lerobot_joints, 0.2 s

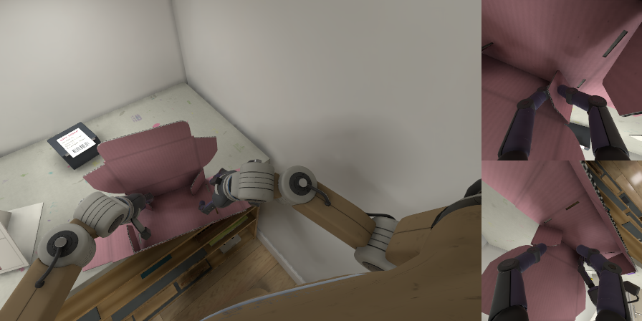R joints 7 13 -28 111 -31 -69 -70, 414 -107 95, 56 27 -78, -64 74 -20, 48, tips 0 -33 147, 0 32 147. L joints 26 3 -39 76 -17 -63 -14, 492 70 36, 49 -17 -86, -23 92 -31, 0, tips 0 1 141, 0 -12 148. Torso joints 592. Base. Head -27 52. Camera 81 -35 655, 55 -28 -79, -46 -89 0
{"right_j1.pos": 7.1, "right_j2.pos": 12.7, "right_j3.pos": -27.9, "right_j4.pos": 111.1, "right_j5.pos": -30.6, "right_j6.pos": -69.1, "right_j7.pos": -70.1, "right_grip.pos": 38, "right_thumb_x.pos": 0.0, "right_thumb_y.pos": -32.9, "right_thumb_z.pos": 146.5, "right_index_x.pos": 0.0, "right_index_y.pos": 32.2, "right_index_z.pos": 146.8, "left_j1.pos": 26.0, "left_j2.pos": 3.2, "left_j3.pos": -39.1, "left_j4.pos": 75.8, "left_j5.pos": -17.0, "left_j6.pos": -63.4, "left_j7.pos": -14.5, "left_grip.pos": 0, "left_thumb_x.pos": 0.0, "left_thumb_y.pos": 0.8, "left_thumb_z.pos": 141.2, "left_index_x.pos": 0.0, "left_index_y.pos": -11.6, "left_index_z.pos": 147.5, "t1.pos": 591.8, "forward.pos": 0.0, "left.pos": 0.0, "turn_left.pos": 0.0, "pan.pos": -27.2, "tilt.pos": 51.8}

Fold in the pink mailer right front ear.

{"right_j1.pos": 0.9, "right_j2.pos": 19.7, "right_j3.pos": -32.7, "right_j4.pos": 120.3, "right_j5.pos": -24.1, "right_j6.pos": -70.3, "right_j7.pos": -71.4, "right_grip.pos": 38, "right_thumb_x.pos": 0.0, "right_thumb_y.pos": -32.5, "right_thumb_z.pos": 146.5, "right_index_x.pos": 0.0, "right_index_y.pos": 32.4, "right_index_z.pos": 147.1, "left_j1.pos": 26.1, "left_j2.pos": 3.1, "left_j3.pos": -39.5, "left_j4.pos": 73.8, "left_j5.pos": -17.1, "left_j6.pos": -62.4, "left_j7.pos": -14.9, "left_grip.pos": 0, "left_thumb_x.pos": 0.0, "left_thumb_y.pos": -15.9, "left_thumb_z.pos": 131.8, "left_index_x.pos": 0.0, "left_index_y.pos": 30.3, "left_index_z.pos": 118.7, "t1.pos": 591.2, "forward.pos": -0.1, "left.pos": 0.0, "turn_left.pos": 0.0, "pan.pos": -27.2, "tilt.pos": 51.8}
